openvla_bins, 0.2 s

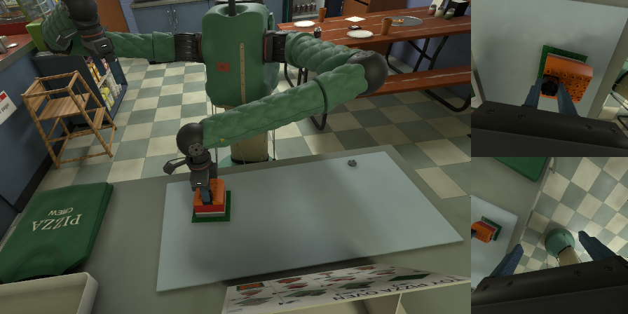R -423 -274 853, 8 74 66, -73 -41 55, 110. L -89 111 784, 8 74 67, 0 -67 74, 30. Base. Camera 715, -8 -74 -66

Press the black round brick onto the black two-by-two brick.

128 128 128 128 128 128 255 128 129 128 128 128 128 47 128 128 128
